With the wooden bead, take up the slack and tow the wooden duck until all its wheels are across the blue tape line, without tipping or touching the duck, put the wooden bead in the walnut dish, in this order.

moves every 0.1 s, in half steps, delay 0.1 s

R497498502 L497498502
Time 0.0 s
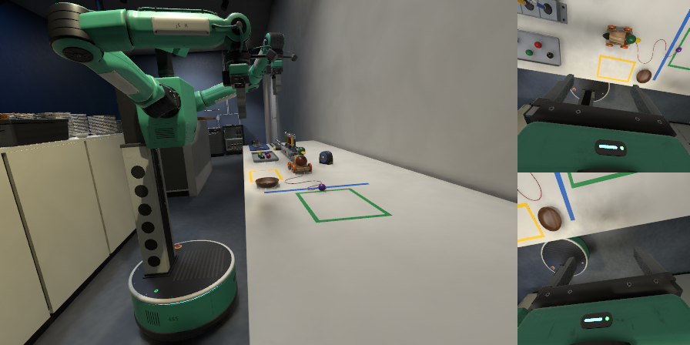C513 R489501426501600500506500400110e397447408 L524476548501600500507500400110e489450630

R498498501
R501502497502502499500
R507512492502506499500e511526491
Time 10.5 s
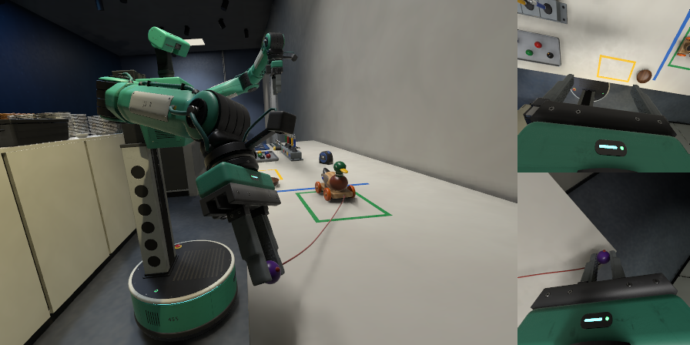C513 R499545311527580447451464421023e418485404 L524476548501600500507500400110e489450630

hold
hold
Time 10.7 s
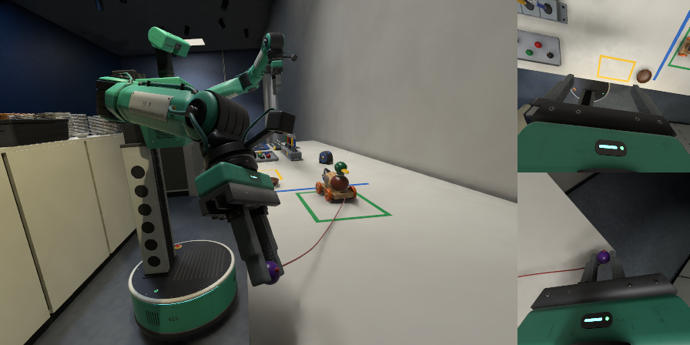C513 R499545311527580446451464421023e418485404 L524476548501600500507500400110e489450630

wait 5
R497496504
R497498515502500499500
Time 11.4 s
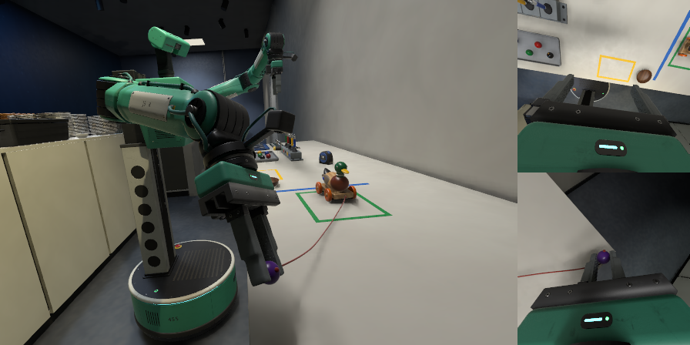C513 R499544311527580446451464421023e418485404 L524476548501600500507500400110e489450630

R498498529503500501500
R499498551505500502500
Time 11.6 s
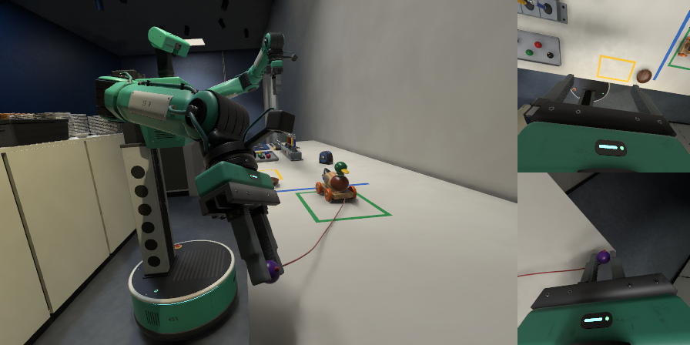C513 R499545312527580447450464421023e417484404 L524476548501600500507500400110e489450630

R499500576509500504500
R499500597510500506500
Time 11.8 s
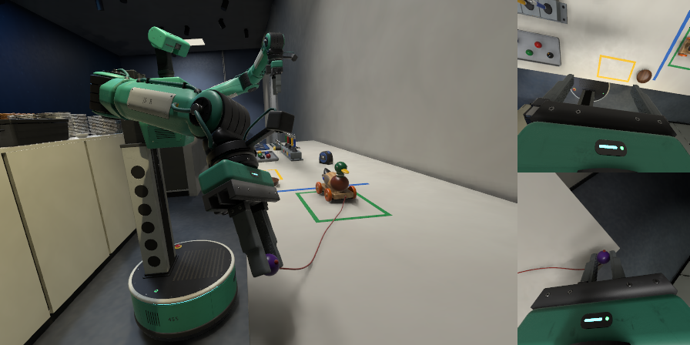C513 R499545317527581448451465420023e414481404 L524476548501600501507500400110e489450630

R499500608512500505500
R501500612513500507500e476480498
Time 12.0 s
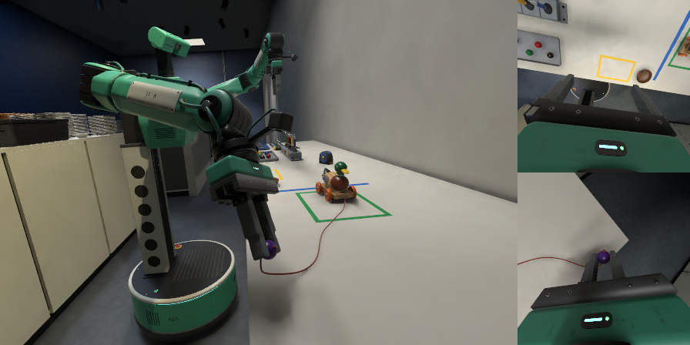C513 R500545327525583451451467419023e409477403 L524476548501600501507500400110e489450630

R502500614513500507500e481488499
R504502613513500507500e488492500
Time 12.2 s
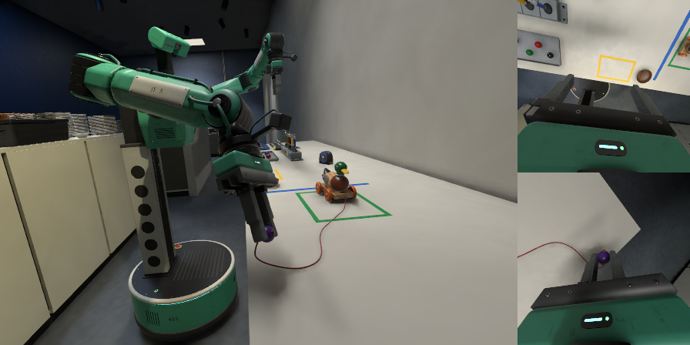C513 R500545339523586454452469418023e406473403 L524476548501600500507500400110e489450630

R501502612513500507500e493494499
R502500614513500507500
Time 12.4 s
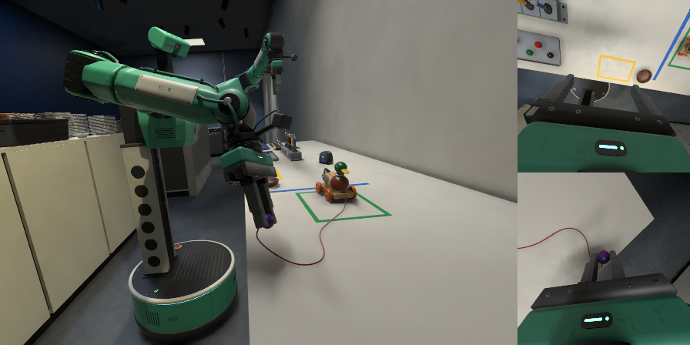C513 R500546351521588458453472417023e404471403 L524475548501600500507500400110e489450630

R503500615513500507500
R502500614513500507500
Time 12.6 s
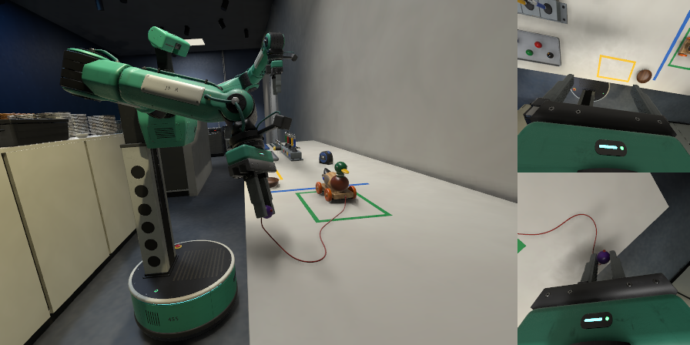C513 R500546363519591462453475415023e402470403 L524476548501600501507500400110e489450630

R504500613515500506500
R504500613515500506500
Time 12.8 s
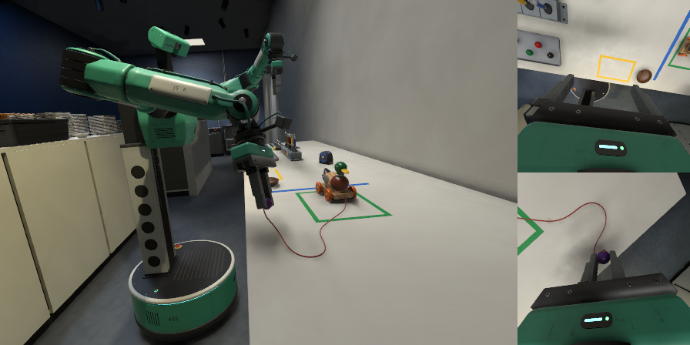C513 R501547375517593466454477414023e402470403 L524476548501600501507500400110e489450630

R502500614513500507500
R502500614513500507500
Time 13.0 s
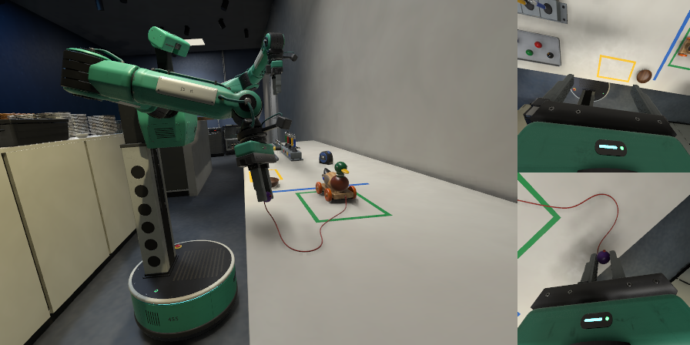C513 R501547387515595471454481413023e403471403 L524476548501600501507500400110e489450630

R502500614513500507500
R504500613513500507500
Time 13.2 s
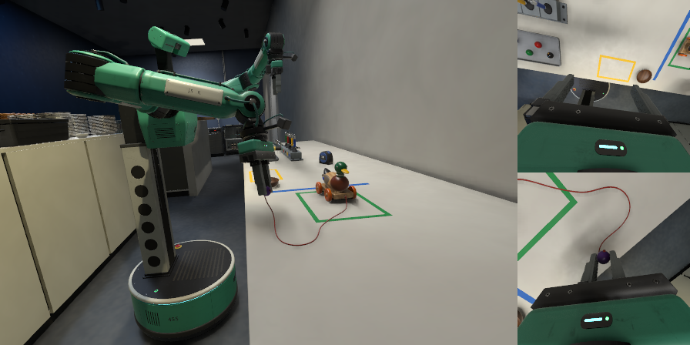C513 R501547400512596476454484412023e405472403 L524476548501600501507500400110e489450630

R504502613512500505500
R502500614512500505500
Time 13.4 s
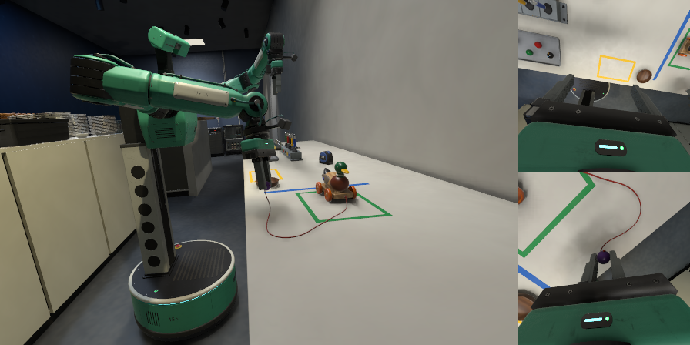C513 R502548412510597480455487412023e407475403 L524476548501600500507500400110e489450630

R501500612513500507500
R503500611513500507500
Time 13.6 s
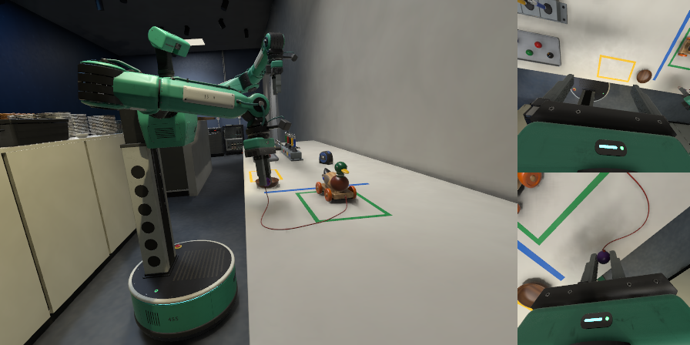C513 R502548424508598484455490411023e411478403 L524476548501600501507500400110e489450630

R504500613513500507500
R502500614512500505500
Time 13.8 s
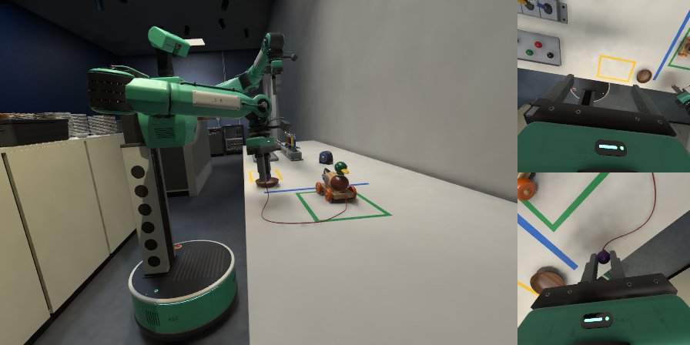C513 R502548436506599489455493411023e415482404 L524476548501600500507500400110e489450630

R501500612510500506500
R502502609510500506500e561542518
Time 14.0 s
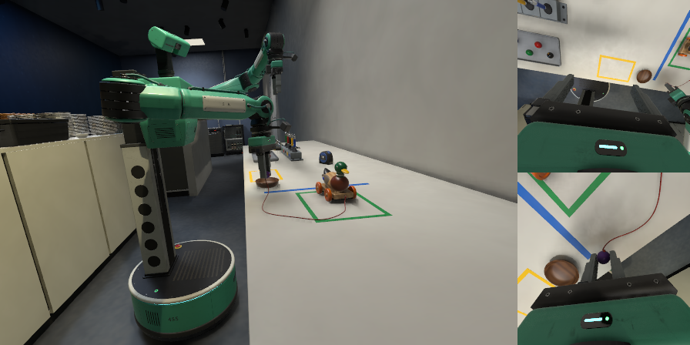C513 R503549449504600493455496411023e421487405 L524476548501600501507500400110e489450630

R503506606509500504500
R501508596
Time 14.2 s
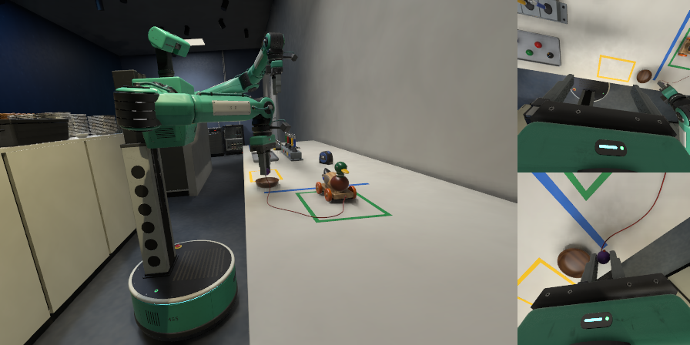C513 R503549461501600497455498411023e428491407 L524476548501600501507500400110e489450630

R500510578503498501500
R499508551
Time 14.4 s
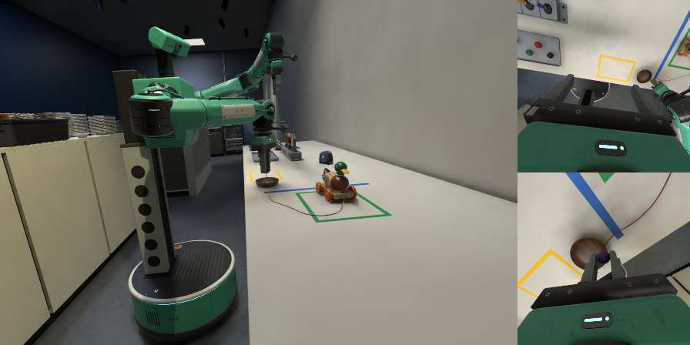C513 R503550471500600499455499411023e434496410 L524476548501600500507500400110e489450630

R501504530
R499502514
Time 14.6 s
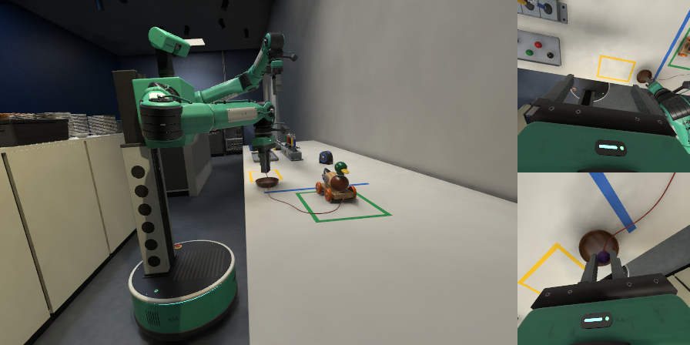C513 R504552477500600500456500410023e438499412 L524476548501600500507500400110e489450630

R498500508
hold
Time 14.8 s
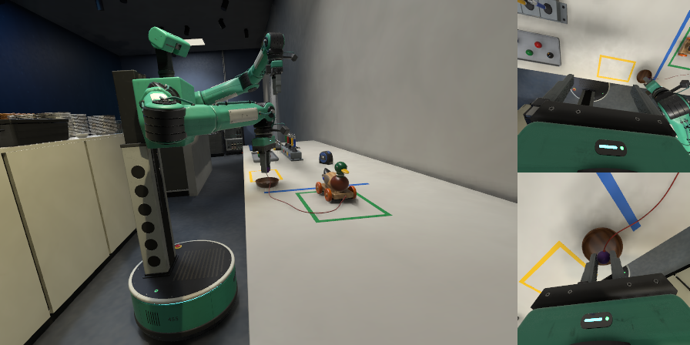C513 R504552479500600500456500410023e439500413 L524476548501600500507500400110e489450630

hold
hold
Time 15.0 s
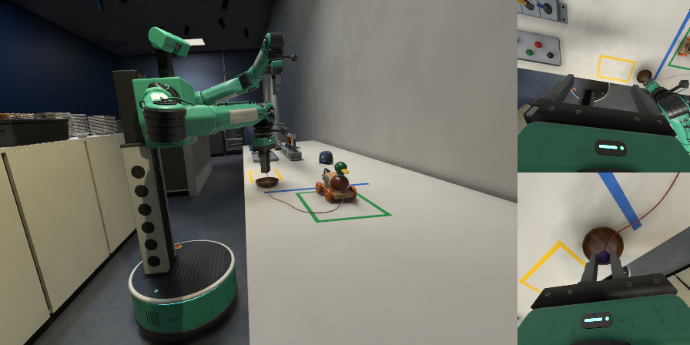C513 R504552479500600500456500410023e439500413 L524476548501600500507500400110e489450630

R498506501
R498516501
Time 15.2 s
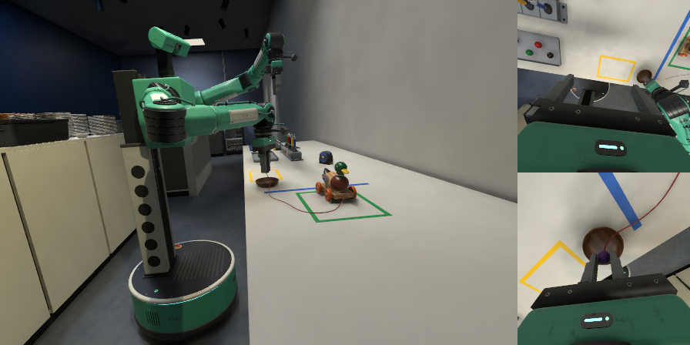C513 R504552479500600500456500410023e439500413 L524476548501600500507500400110e489450630

R497524504
R499530503
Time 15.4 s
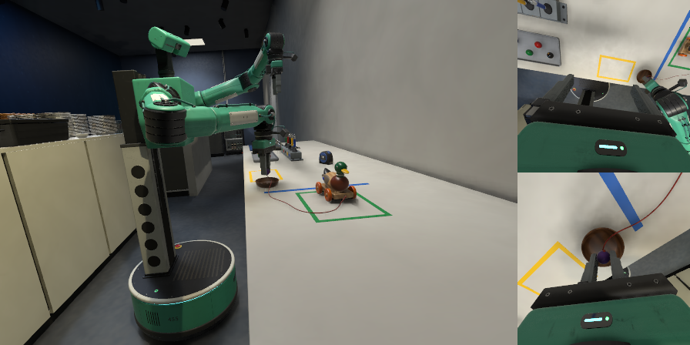C513 R504555479500600500456500410023e439500413 L524476548501600500507500400110e489450630

R498530501
R497528502
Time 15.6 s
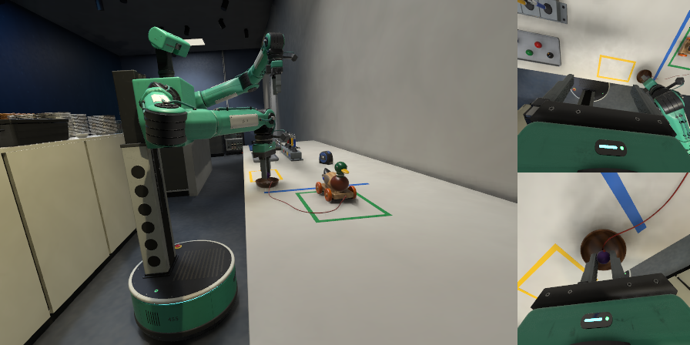C513 R504559479500600500456500410023e439502413 L524476548501600500507500400110e489450630

R498520501
R498512501
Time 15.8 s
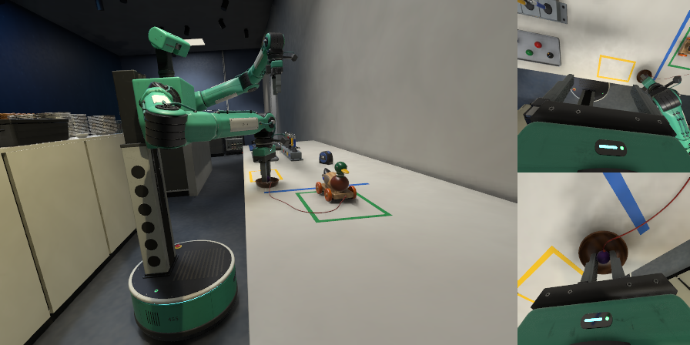C513 R504562479500600500456500410023e439503413 L524476548501600500507500400110e489450630

hold
R499500503
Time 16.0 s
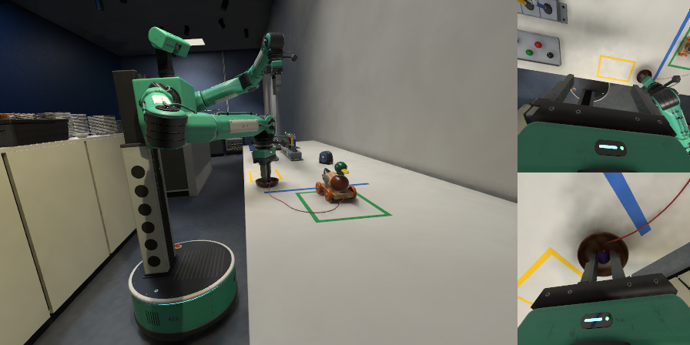C513 R504563479500600500456500410023e439503413 L524476548501600500507500400110e489450630

hold
hold
R497498502500500500514
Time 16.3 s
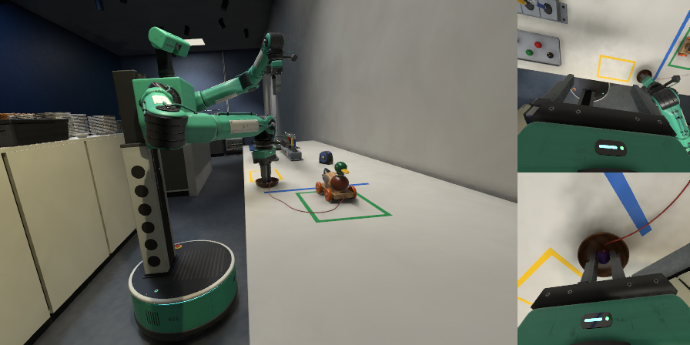C513 R504563479500600500456500410023e439503414 L524476548501600500507500400110e489450630

R497498502500500500513
hold
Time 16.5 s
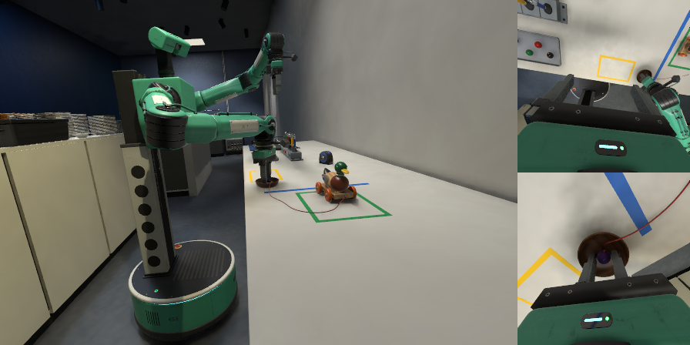C513 R504563479500600500456500410036e439503414 L524476548501600500507500400110e489450630

hold
R498496501
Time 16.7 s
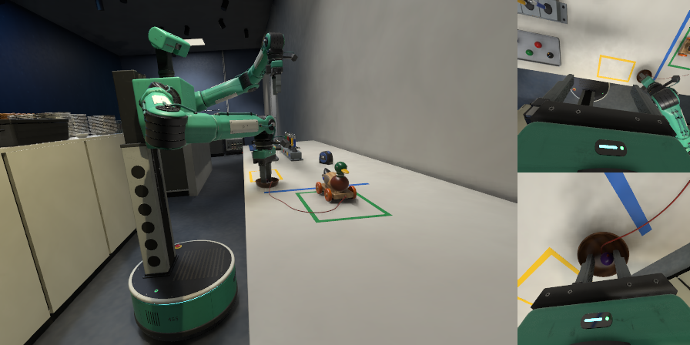C513 R504563479500600500456500410036e439503414 L524476548501600500507500400110e489450630

R498488501
R498474501500500500508
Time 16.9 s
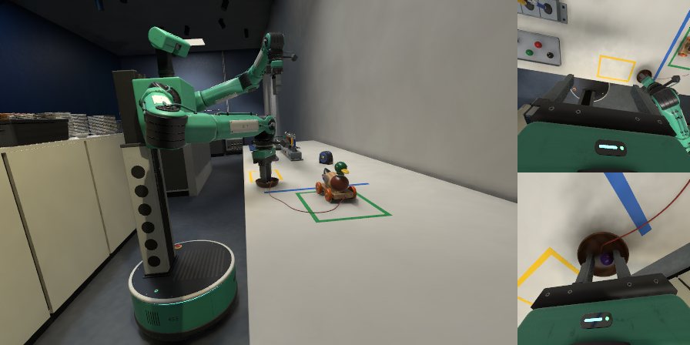C513 R504563479500600500456500410036e439503413 L524476548501600500507500400110e489450630

R497454502
R492436502500500500519
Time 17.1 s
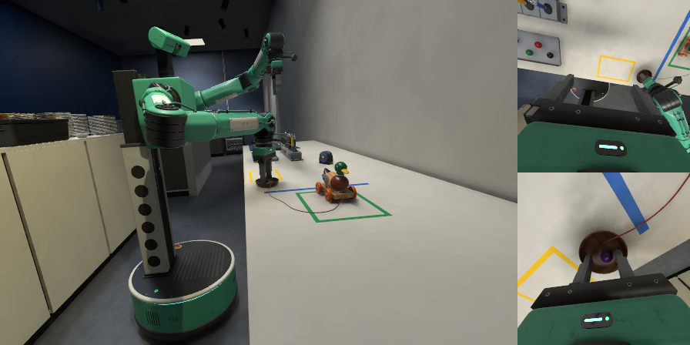C513 R503559479500600500456500410044e439503413 L524476548501600500507500400110e489450630

R484420504
R476412507500500500517
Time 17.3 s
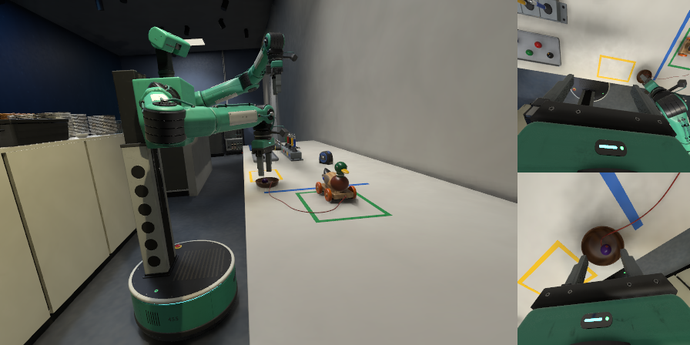C513 R503552480500600500456500410062e439501413 L524476548501600500507500400110e489450630

R473416509
R474430508500500500506
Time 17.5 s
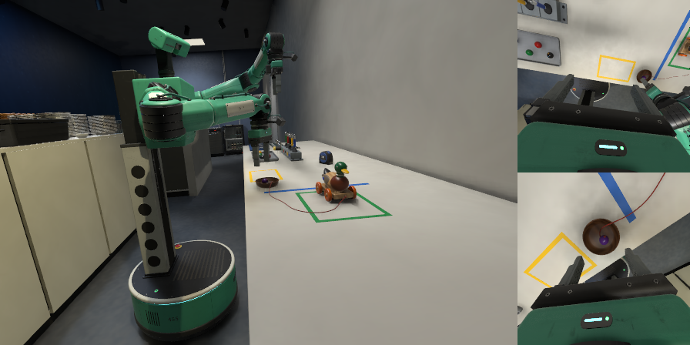C513 R500542480500600500456500410079e438498412 L524476548501600500507500400110e489450630

R481452506
R487470505e505488502
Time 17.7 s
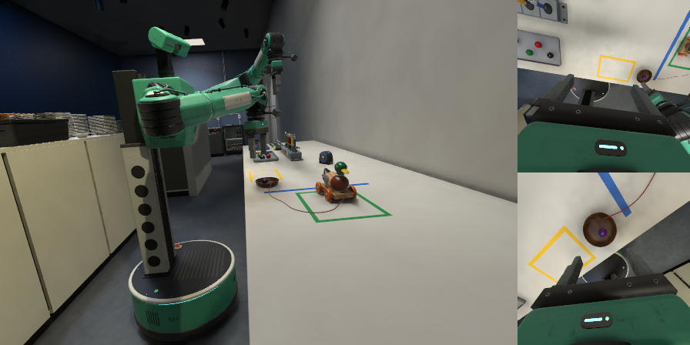C513 R497535481501600500456501410085e438495411 L524476548501600500507500400110e489450630

hold
hold
